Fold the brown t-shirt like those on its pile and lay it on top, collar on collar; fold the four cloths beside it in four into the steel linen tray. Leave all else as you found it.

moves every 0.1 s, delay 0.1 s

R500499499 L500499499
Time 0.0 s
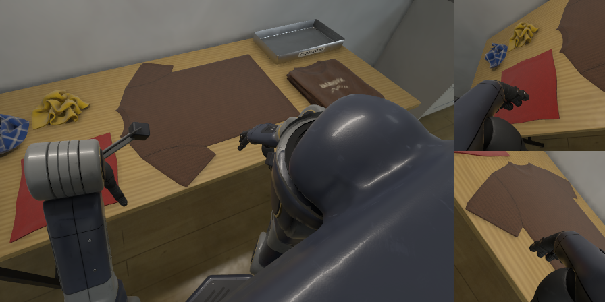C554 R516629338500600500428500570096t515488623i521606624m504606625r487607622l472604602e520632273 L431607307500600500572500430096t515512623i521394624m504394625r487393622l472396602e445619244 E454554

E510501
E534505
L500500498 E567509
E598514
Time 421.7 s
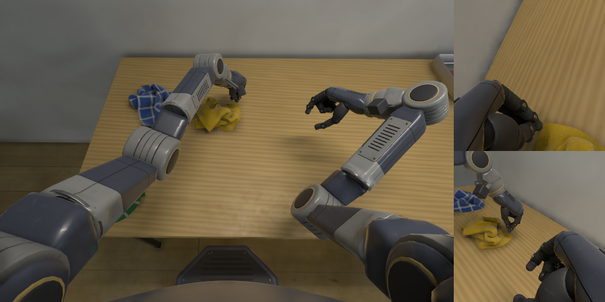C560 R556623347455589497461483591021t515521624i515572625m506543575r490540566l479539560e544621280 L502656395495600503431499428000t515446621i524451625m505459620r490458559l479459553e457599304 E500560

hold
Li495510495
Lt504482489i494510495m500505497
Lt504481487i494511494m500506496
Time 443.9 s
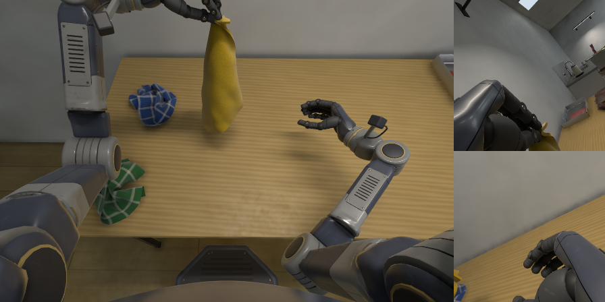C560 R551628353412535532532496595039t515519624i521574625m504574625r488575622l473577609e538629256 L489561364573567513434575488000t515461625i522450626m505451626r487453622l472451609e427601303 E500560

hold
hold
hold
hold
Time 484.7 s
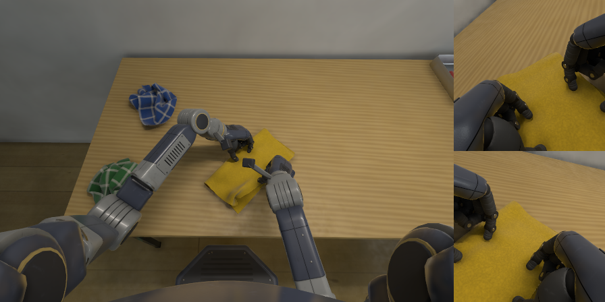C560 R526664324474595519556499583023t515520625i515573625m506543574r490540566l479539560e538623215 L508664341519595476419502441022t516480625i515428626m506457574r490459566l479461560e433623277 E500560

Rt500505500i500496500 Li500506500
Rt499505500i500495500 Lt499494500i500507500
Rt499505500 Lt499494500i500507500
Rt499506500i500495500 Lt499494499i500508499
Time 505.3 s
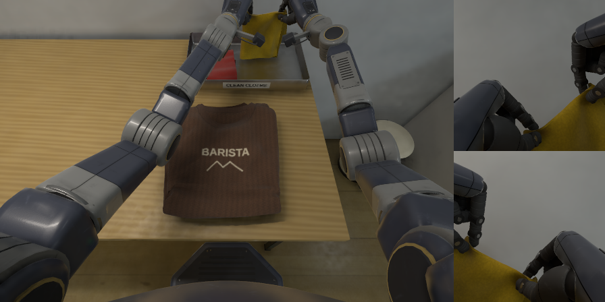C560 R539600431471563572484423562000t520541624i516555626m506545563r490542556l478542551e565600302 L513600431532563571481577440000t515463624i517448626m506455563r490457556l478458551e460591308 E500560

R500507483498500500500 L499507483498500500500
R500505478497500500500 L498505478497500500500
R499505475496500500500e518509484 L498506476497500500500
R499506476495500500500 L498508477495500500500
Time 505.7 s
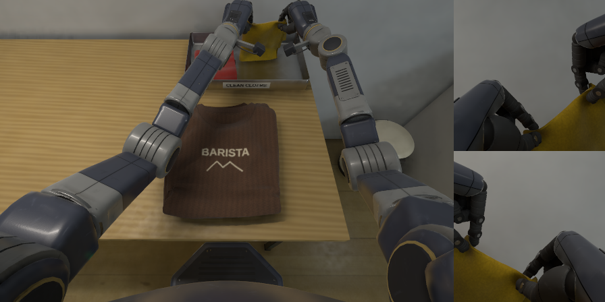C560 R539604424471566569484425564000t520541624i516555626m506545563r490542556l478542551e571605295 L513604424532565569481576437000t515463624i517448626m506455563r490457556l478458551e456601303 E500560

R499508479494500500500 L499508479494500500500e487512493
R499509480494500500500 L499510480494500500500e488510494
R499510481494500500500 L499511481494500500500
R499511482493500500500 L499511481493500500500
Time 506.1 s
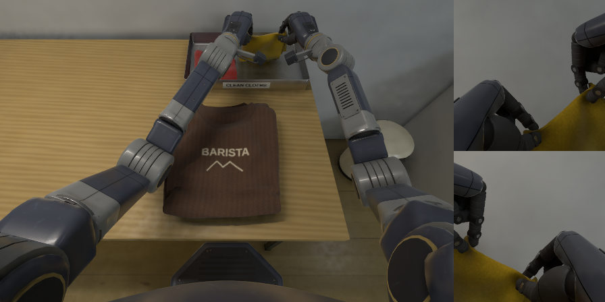C560 R539608415471571564484431570000t520541624i516555626m506545563r490542556l478542551e573609289 L513609415532571563481570431000t515463624i517448626m506455563r490457556l478458551e451606299 E500560

R500512482492500500500 L499512482492500500500
R499513483491500500500 L499513483492500500500
R499514484491500500500 L499515484491500500500
R499515486491500500500 L499515486491501500500
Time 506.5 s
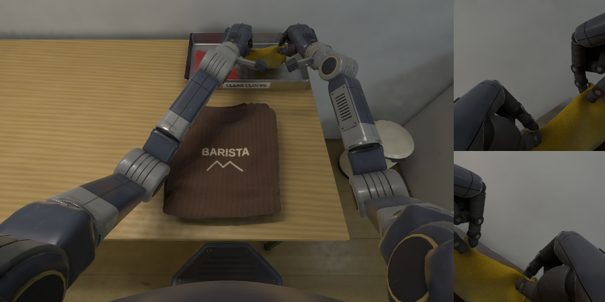C560 R539615408470578555485440578000t520541624i516555625m506545563r490542556l478542551e573612286 L513615408532578555482562423000t515463624i517449626m506455563r490457556l478458551e449610296 E500560

R499516488491500500500 L499516488490501500500
R499517490488500500500 L499517491488500501500
R499517493486499500500 L499517493486500501500
R499515499486499500500 L499515499486500500500
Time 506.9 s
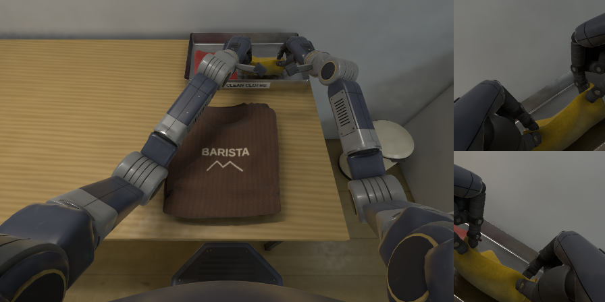C560 R539622402470586541485453587000t520541624i516555625m506545563r490542556l478542551e573612286 L513622403531586541481548414000t515463624i517449626m506455563r490457556l478458551e448609297 E500560

R500513505487500500500 L499513505488500500500
R500508509490500500500 L499508509490500500500
R499504509493500500500 L499504509493500500500
R499501505 L499501504
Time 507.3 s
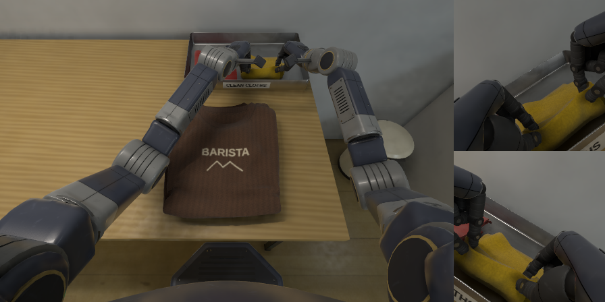C560 R539628404470592526484469594000t520541624i516555625m506545563r490542556l478542551e573606293 L513628405531591526481532407000t515463624i517449626m506455563r490457556l478458551e450603302 E500560

hold
hold
L499499499
hold
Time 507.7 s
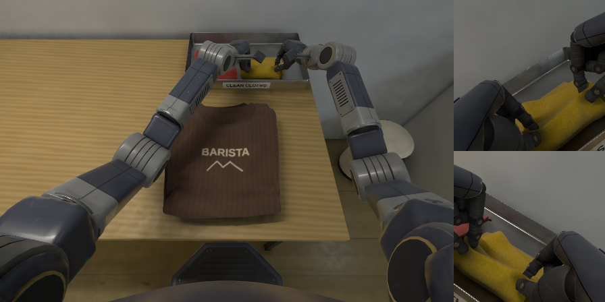C560 R539628405470592524484470594000t520541624i516555625m506545563r490542556l478542551e572606294 L513628406531592524481531407000t515463624i517449626m506455563r490457556l478458551e450602303 E500560

hold
R500500499 L500499499
R500500499 L500499499
hold
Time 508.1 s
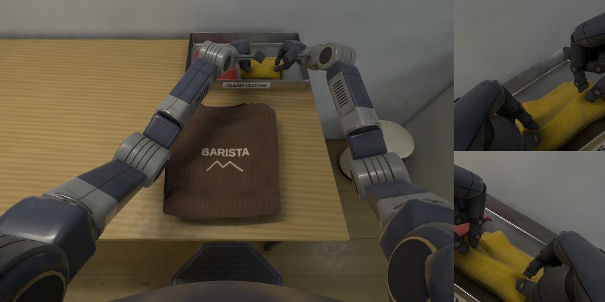C560 R539629405470592524484470594000t520541624i516555625m506545563r490542556l478542551e572606293 L513628406531592524481531407000t515463624i517449626m506455563r490457556l478458551e451602303 E500560

hold
R499498499499500500500t500531483i507468481m500500501 L499498499499500500500t504467483i507534479m500500501
R499497499t498510495i503488494m500498503r500499502l500499501 Lt502487494i502512493m500501505r500500503l500500502
R500497499499500500500t496484501i500514500m500500506r500498505l500499504 L500497499499500500500t500513500i498480501m500499507r500504506l501503505
R500497499t495475501i498523500m500499506r500498509l501498505 L500496499499500500500t500522501i499476500m500501509r500503509l501502504
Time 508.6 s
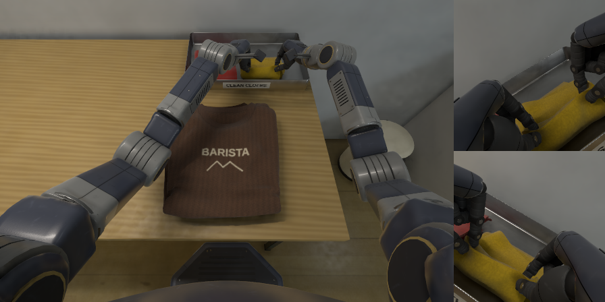C560 R539628405470592523484471594000t520540624i517556625m506544565r490542557l478541552e572605294 L513628406531592523481530407000t515463623i516447626m506456566r490457558l478458552e451602303 E500560

R499496499499500500500t494473500i497525499m500500505 L499496499499500500500t500526501i499472499l500501503
R499496499t498484500i499515500m500500502l500500502 L499497499t500515500i500485499m500501504l500500502
R499496499499500500500t500495500i500504500m500500505r500500502l500500502 L499497499499500500500t500504500i500495500r500500502
R499497499t500501500m500500504 L500497498r500500501l500500502
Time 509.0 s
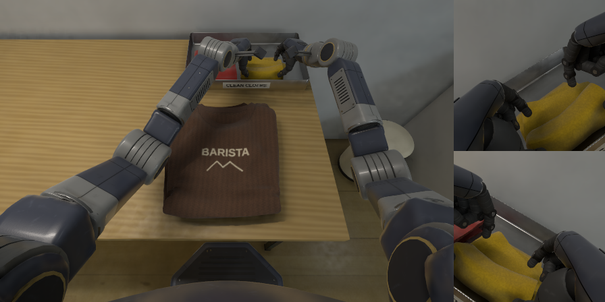C560 R539627405469593522484472595033t514514624i515580625m506544571r490540565l478540557e573604295 L513627406531593522481529406033t515486624i515420625m506456574r490460565l478460557e451601304 E500560

R499497499499500500500i500498500 L500497498499500500500i500502500
R499497499t500501500l500500501 L499496499l500500502
R499497499499500500500 L499496499499500500500
R499497499 L499497499
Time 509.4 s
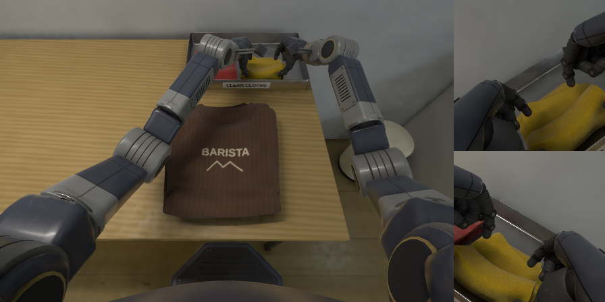C560 R539626405469593521485474595031t515515624i515578625m506544574r490540566l478540558e573604295 L513626406531593521481527406031t515485625i516422625m506456574r490460566l478460559e451600304 E500560

R499496499499500500500 L499497499499500500500
R499496498 L499497499
Rl501499501
hold
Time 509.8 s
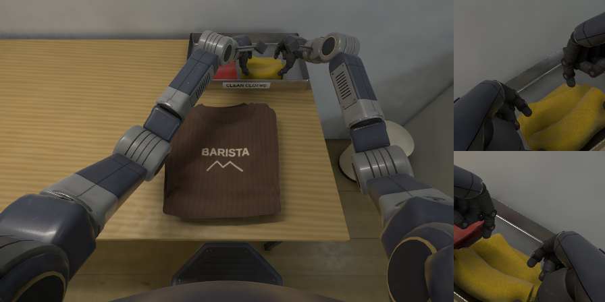C560 R539625405469593520485475596031t515515624i515578625m506544574r490540566l478540559e573603296 L513625406531593519481526405031t515485625i516422625m506456574r490460566l478460559e451599305 E500560

L499499498
hold
hold
hold
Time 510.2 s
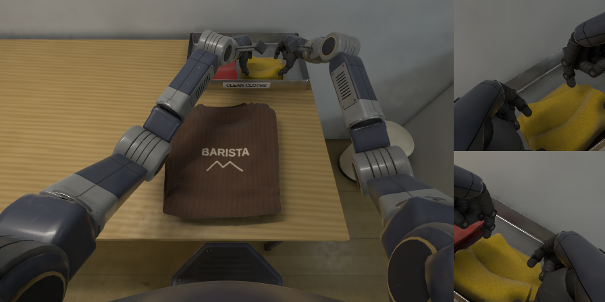C560 R539625405469593519485475596031t515515624i515578625m506544574r490540566l479539559e573603296 L513625406531593519481526405031t515485625i516422625m506456574r490460566l478460559e451599305 E500560

R500498495 L499497495
R501496491 L498496490
R501493486e507503494 L497494486
R502490483 L497490484
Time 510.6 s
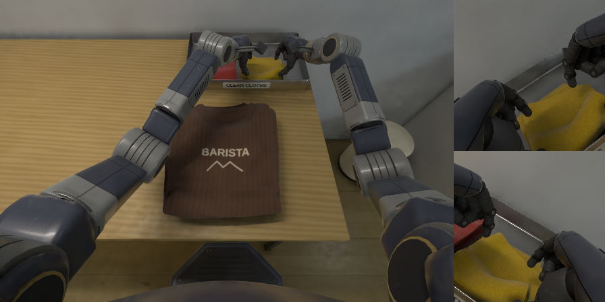C560 R539624403469593520485475596031t515515624i515578625m506544574r490540566l479539559e574605293 L512624403531593519481526405031t515485625i516422625m506456574r490460566l478460559e450602303 E500560

R503487483 L496486483
R503483484 L494483484
R503480486 L493480486
R503478488 L493479488
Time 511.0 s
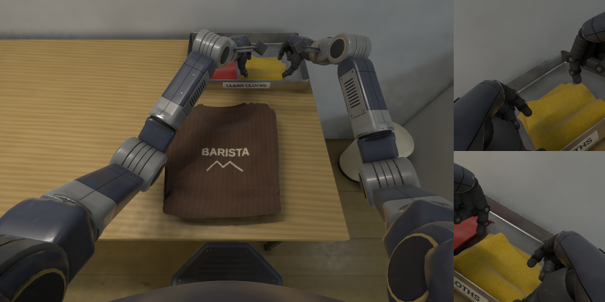C560 R540618396469593520485475596031t515515624i515578625m506544574r490540566l479539559e577606290 L511618397531593520481526405031t515485625i516422625m506456574r490460566l478460559e447605301 E500560

R504478489 L492479489
R504480489500500499500 L491480489500500501500
R503481489501501498500 L490482489501499502500
R503483488502502496500 L488483488502498503500
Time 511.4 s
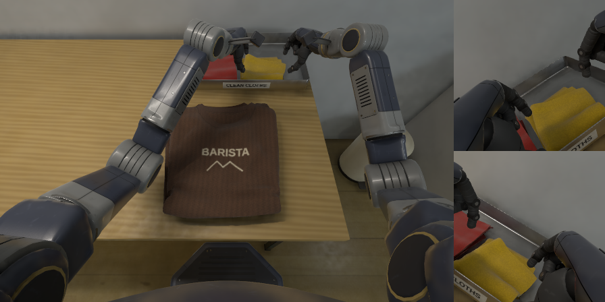C560 R542610392470593520485475596031t515515624i515578625m506544574r490540566l479539559e579605290 L507609392530593520481526405031t515485625i516422625m506456574r490460566l478460559e446606300 E500560

R503484487502502496500 L487484487503498504500
R503485487503502496500 L486485487503498504500
R503486487503502496500 L485486487502498504500e491501499
R503487486502501496500 L483486487502498504500
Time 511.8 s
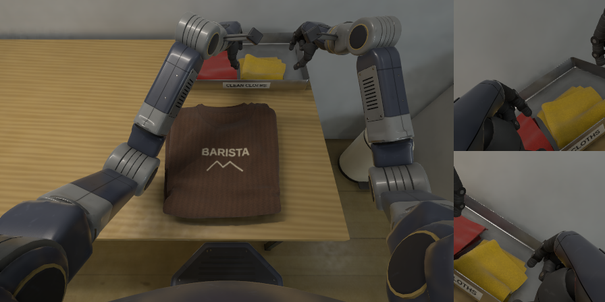C560 R544603387477594525487471595031t515515624i515578625m506544574r490540566l479539559e581606288 L501603387524594525482530406031t515485625i516422625m506456574r490460566l478460559e443607299 E500560

R502487486502502496500 L481487487503498503500
R502488487503502496500 L481489487503498503500
R502490487503502497500 L481491488502498504500
R502492488502501497500 L482492489502499504500
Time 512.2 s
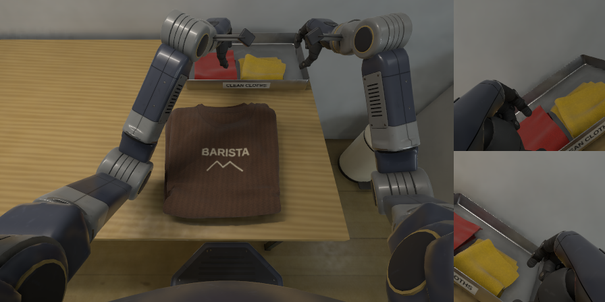C560 R546598382483594529488468594031t515515624i515578625m506544574r490540566l479539559e582607285 L493598382518594530484533407031t515485625i515422625m506456574r490460566l478460559e439609297 E500560

R502495491501501497500e505499497 L485494491502499502500
R501496493501501498500 L489497493501499502500
hold
hold
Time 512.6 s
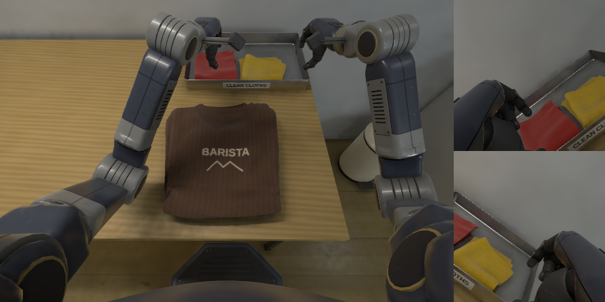C560 R547596378486594532488467594031t515515624i515578625m506544574r490540566l479539559e583608284 L488596379514594532484534407031t515485625i515422625m506456574r490460566l478460559e438610296 E500560

L500499499
hold
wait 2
Rt505502500i500504500m500500501
Rt530518498i501520498m499499515r500500505l500500501
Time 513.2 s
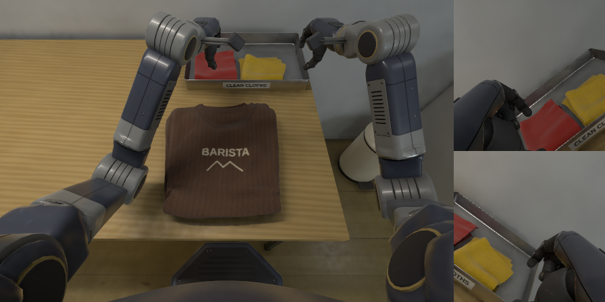C560 R547596378486594531488467594031t516515624i515579625m506544575r490540566l479539559e583608284 L488596379514594532484534407031t515485625i516422625m506456574r490460566l478460559e438610296 E500560

Rt550540486i505541491m497529545r499510535l500500514
Rt548559469i509551480m497582544r494552554l492521540
Rt520567456i509543476m499602514r493596531l482562538
Rt490555460i507523482m501577486r494589501l480580511
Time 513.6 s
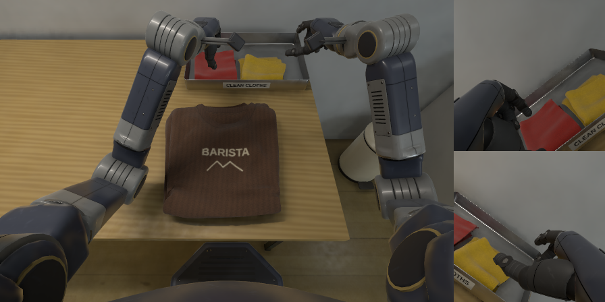C560 R547596378486594531488467594037t574572596i523633608m503615625r485588622l472559600e583608284 L488596379514594532484534407031t515485625i515422625m506456574r490460566l478460559e438610296 E500560

Rt487529478i504510490l486559490
Rt492507496i500499501m500507494l496523488
Rt500491507i494478518m499480512r501495503
Rt494478513i490445529m499432515r502456516l502480511
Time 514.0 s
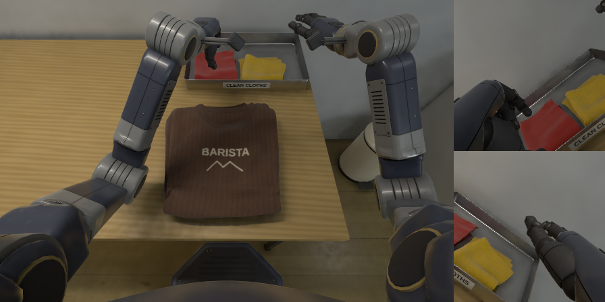C560 R547596378486594531488467594026t560599578i524636605m504643611r483637605l458617591e583608284 L488596379514594532484534407031t515485625i515422625m506456574r490460566l478460559e438610296 E500560

Rt482466511i493420522m501404483r506414497l512440507
Rt469458501i497430507m503422455r506415460l518427481
Rt470464493i501459497m502464454r504449447l515446461
Rt480477495i500488498l510480465
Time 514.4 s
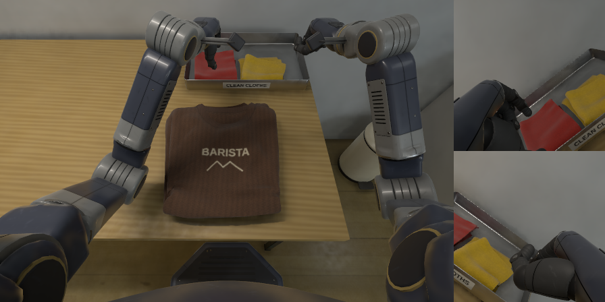C560 R547596378486594531488467594000t532556585i517553626m506544582r489541579l474541579e583608284 L488596379514594532484534407031t515485625i516422625m506456574r490460566l478460559e438610296 E500560

Rt492491496i500498500m500499493
Rt496496497i500496499r500500497l501499494
R500501503t497498498i500495499m500500499l500500495
R500503511501499500500t498498499
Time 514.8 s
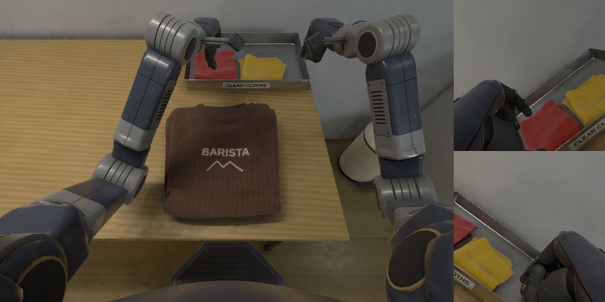C560 R547596379486594531488467594000t522545581i517548625m506543575r490540567l478538561e583607285 L488596379514594532484534407031t515485625i515422625m506456574r490460566l478460559e438610296 E500560

R500507521501498500500
R500511529502497500500
R500516534503497500500
R500520537503497501500
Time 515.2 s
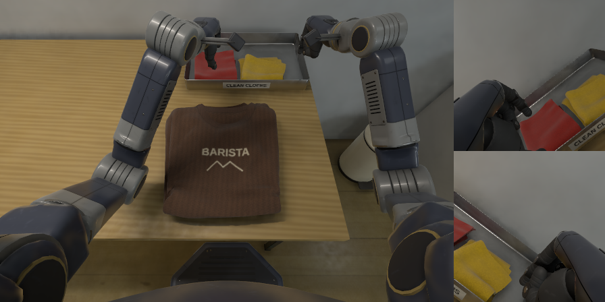C560 R547601391485593533484465592000t521544581i517548624m506544574r490540566l478539559e581605288 L488596379514594532484534407031t515485625i515422625m506456574r490460566l478460559e438610296 E500560

R501523536503497501500 L499499499
R501526533503496500500
R500529530503497500500
R500530527503498500500
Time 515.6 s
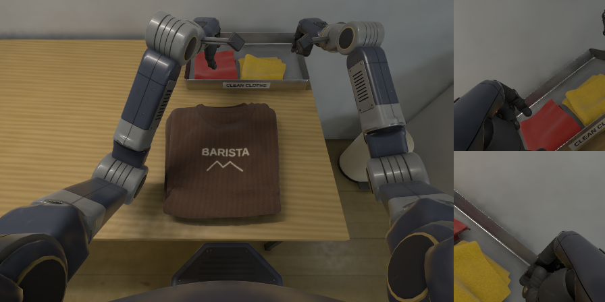C560 R548613406482592535480462590000t521544581i517548624m506544574r490540566l478539559e578603294 L488596379514594532484534407031t515485625i515422625m506456574r490460566l478460559e438610296 E500560

R501532522503498500500
R501532518
R500528513
R499522508
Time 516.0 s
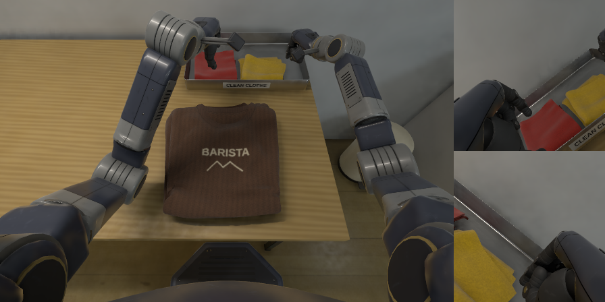C560 R548627415481591536478460589000t521544581i517548624m506544574r490540566l478539559e574601297 L487596379514594532484534407031t515485625i515422625m506456574r490460566l478460559e438610296 E500560

R500514504
R500506501
hold
hold
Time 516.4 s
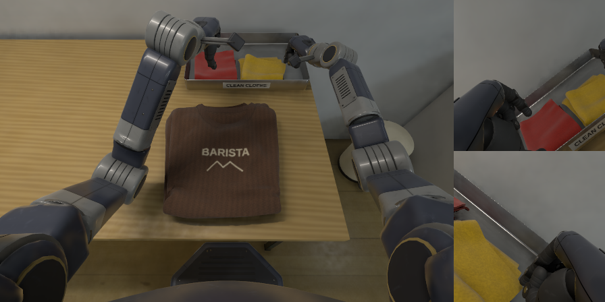C560 R548631416482591537478460589000t521544581i517548624m506544574r490540566l478539559e572601298 L488596379514594532484534407031t515485625i515422625m506456574r490460566l478460559e438610296 E500560

hold
hold
R499498498
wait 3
R500504500
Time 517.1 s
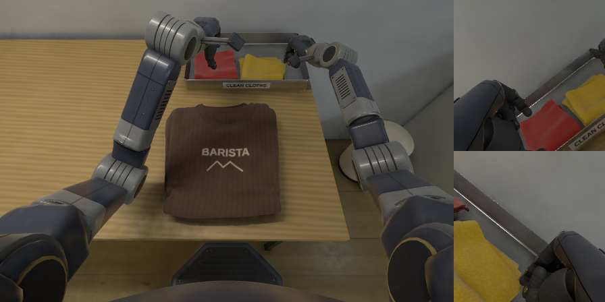C560 R548630416482591537478460589000t521544581i517548624m506544574r490540566l478539559e572602298 L488596379514594532484534407031t515485625i516422625m506456574r490460566l478460559e438610296 E500560

R500510500e499498503
R499512501
R500512501
R500511500
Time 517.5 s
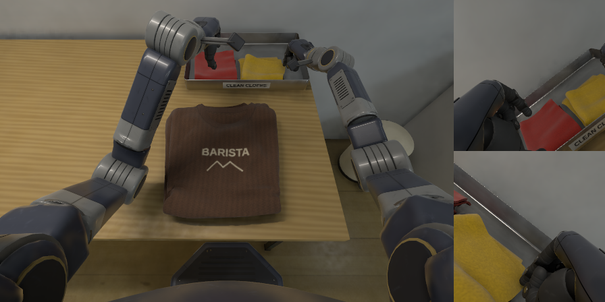C560 R548635417481591537478460589000t521544581i517548624m506544574r490540566l478539559e572601298 L488596379514594532484534407031t515485625i516422625m506456574r490460566l478460559e438610296 E500560

R500511500
R500507499
hold
hold
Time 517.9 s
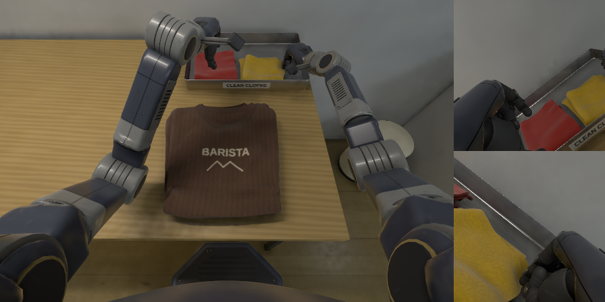C560 R548638418481591537478459589000t521544581i517548624m506544574r490540566l478539559e571602299 L488596379514594532484534407031t515485625i516422625m506456574r490460566l478460559e438610296 E500560

Ri500501500
R499502499
R499502501i500500501
R499502503i500498500
R499502506i500499500
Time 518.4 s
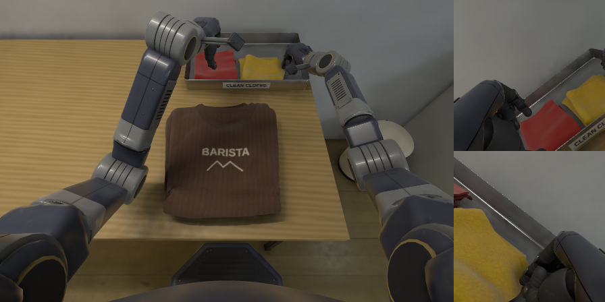C560 R548638418481591537478459589000t521544581i517548624m506544574r490540566l478539559e570601300 L488596379514594532484534407031t515485625i516422625m506456574r490460566l478460559e438610296 E500560

R500502508i500501500
R500502510
R499502511i500503501
R499501510i499503501
